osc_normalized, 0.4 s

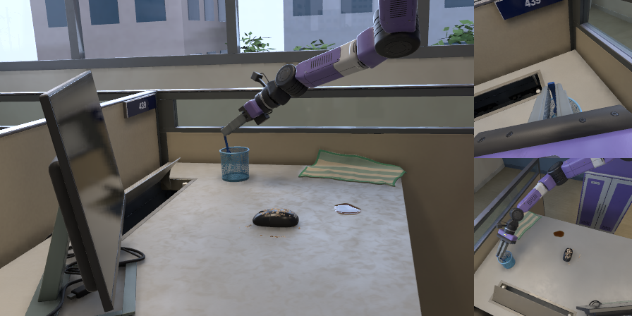R 765 -522 903, 81 -15 -57, -18 -98 0, 12. Camera 323 945 1184, 27 -94 -23, -96 -26 -5

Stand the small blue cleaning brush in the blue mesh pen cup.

[0.003, 0.000, -0.293, 0.000, 0.000, 0.000, 0.82]
